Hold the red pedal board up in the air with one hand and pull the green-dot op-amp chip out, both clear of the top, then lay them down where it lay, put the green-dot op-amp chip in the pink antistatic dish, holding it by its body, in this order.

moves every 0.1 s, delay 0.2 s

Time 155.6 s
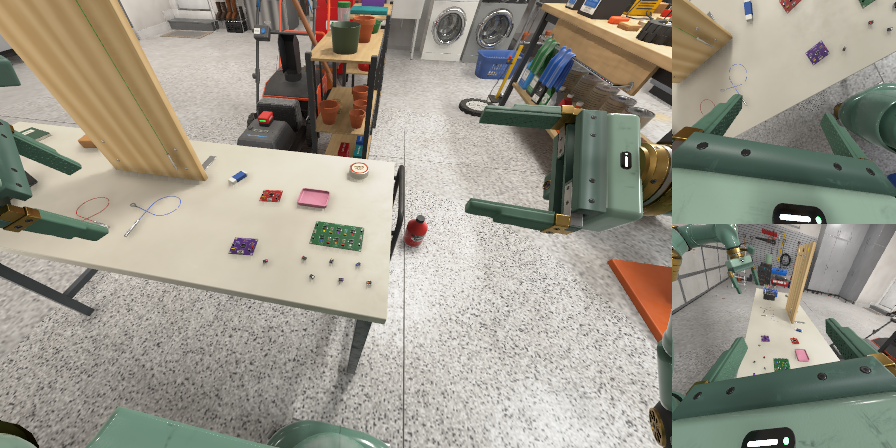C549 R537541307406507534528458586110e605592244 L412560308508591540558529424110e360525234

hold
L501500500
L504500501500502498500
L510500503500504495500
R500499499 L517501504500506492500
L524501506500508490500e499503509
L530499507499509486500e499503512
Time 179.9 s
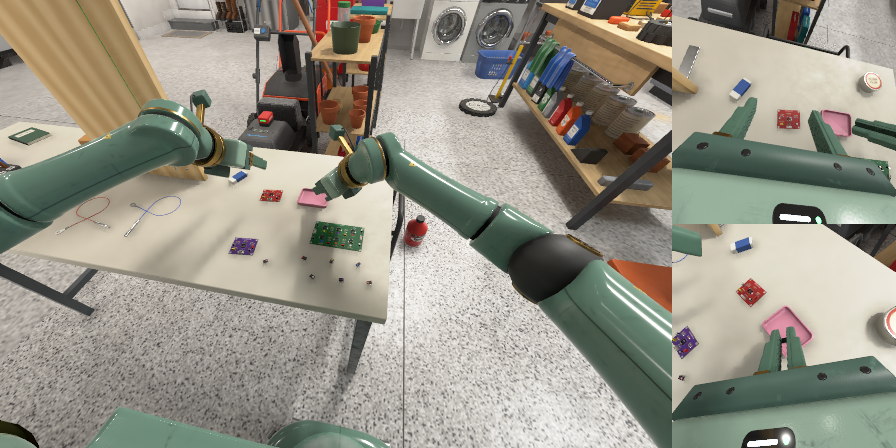C550 R485602363444571543561500579009e567568286 L446586368516571569597500477073e380558288

R490512508
R491512507
R494510504
R497508502
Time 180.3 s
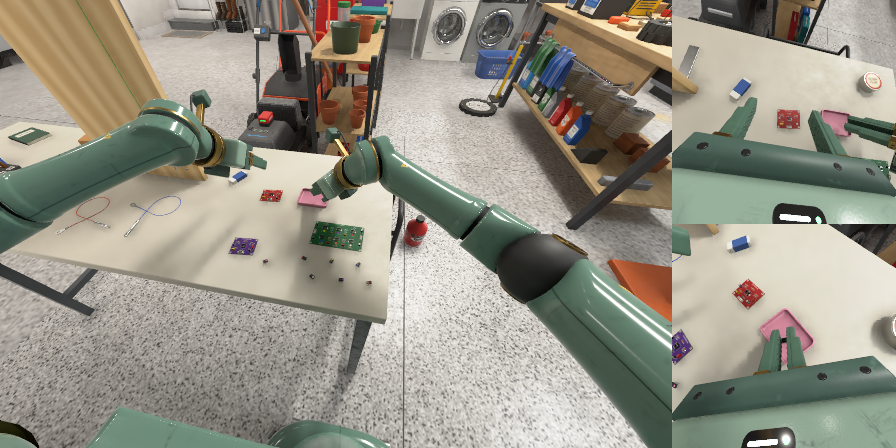C550 R483605365444571543561500579009e562569287 L446586368516571569597500477073e380558288

R498506501
R498505501
hold
R500501500
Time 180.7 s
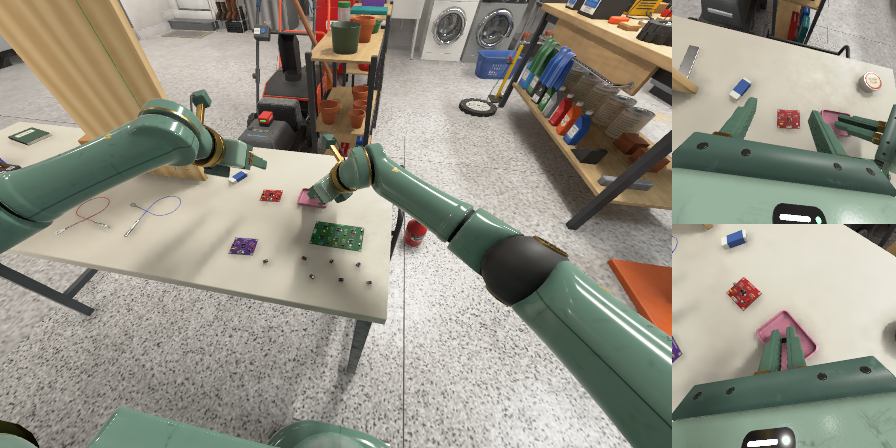C550 R481609367444571543561500579009e558570286 L446586368516571569597500477073e380558288

hold
hold
R500499499500500500511
hold
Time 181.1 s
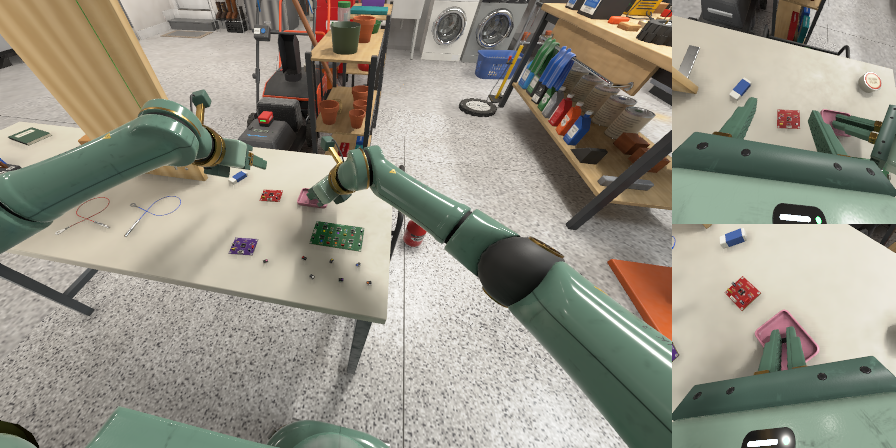C550 R480610367444571543561500579009e557570286 L446586368516571569597500477073e380558288

hold
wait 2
R501495499
R503490498
R506483496
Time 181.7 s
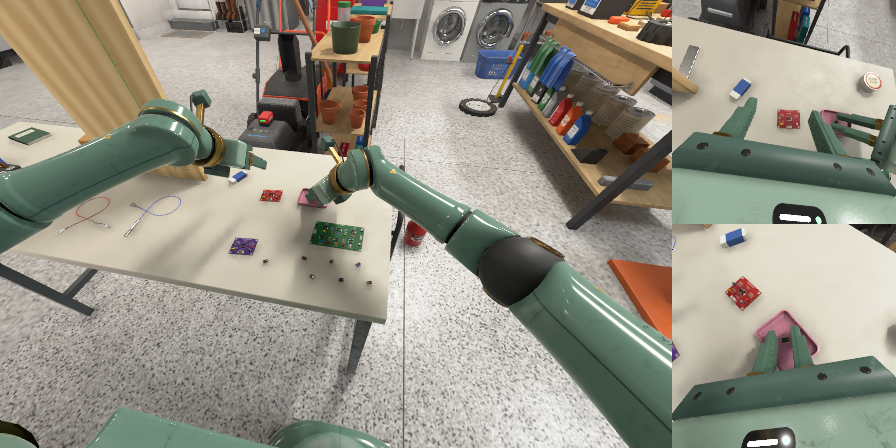C550 R480610367444571543561500579020e557570286 L446586368516571569597500477073e380558288

R508477493500500500506
R512474489e521496500
R516474487500499500516
R519475485
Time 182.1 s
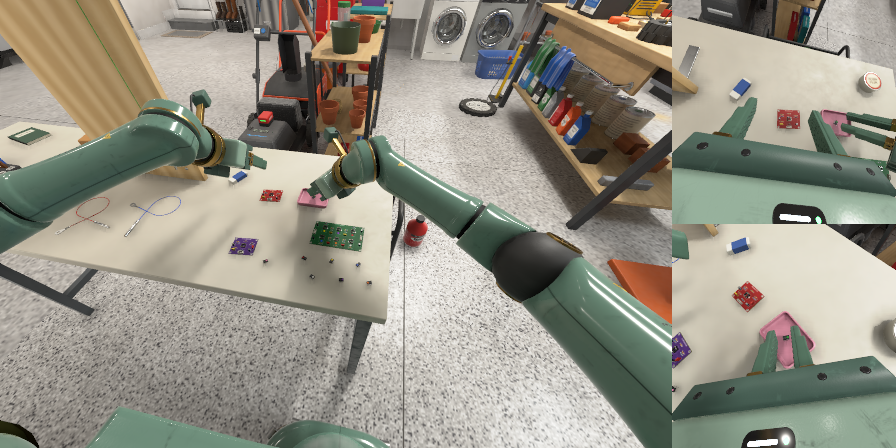C550 R483603365444571544562500579022e562568287 L446586368516571569597500477073e380558288

R519477484500500500512
R516481486
R513486490
R507492494
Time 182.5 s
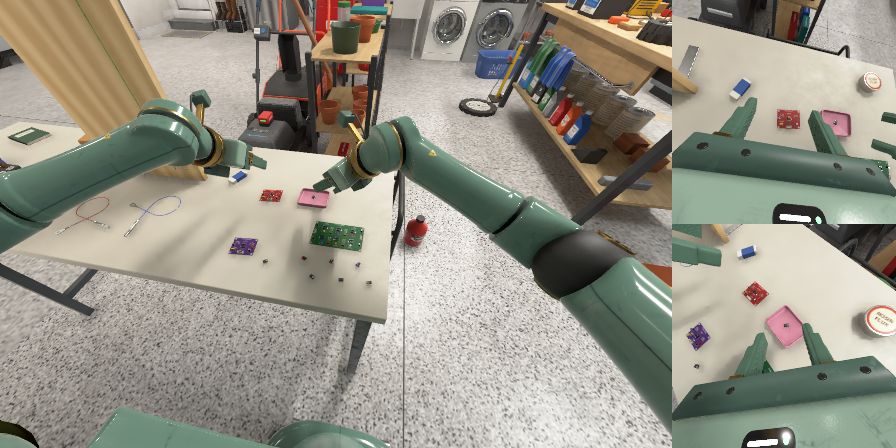C550 R491592359445571544562499579050e574566286 L446586368516571569597500477073e380558288

hold
hold
hold
hold
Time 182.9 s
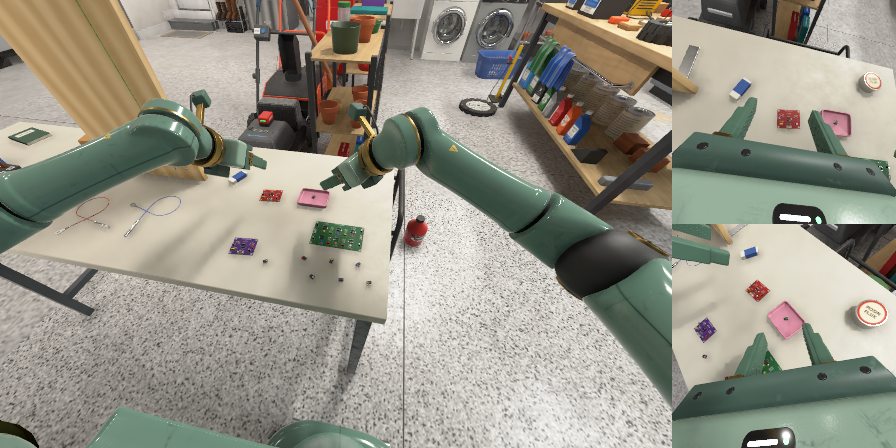C550 R494589356445571544562499579050e579564285 L446586367516571569597500477073e380558288

hold
hold
hold
hold
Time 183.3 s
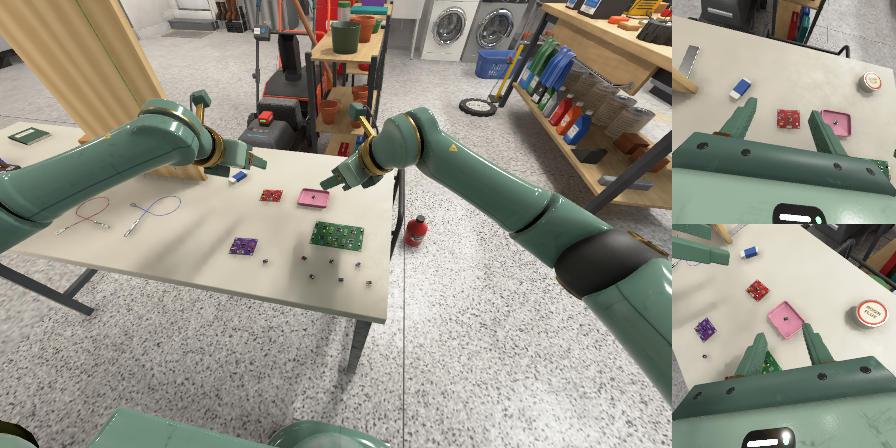C550 R494589356444571544561500579050e579564285 L446586368516571569597500477073e380558288

hold
hold
hold
hold
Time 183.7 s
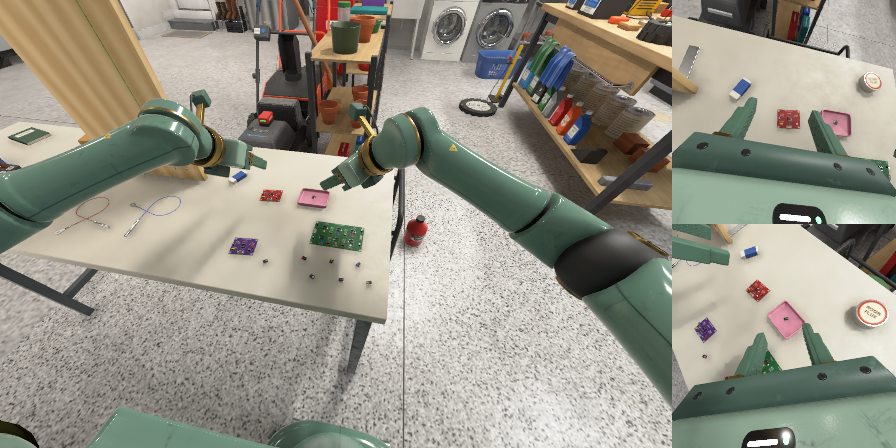C550 R494589356444571544561500579050e579564285 L446586368516571569597500477073e380558288

done
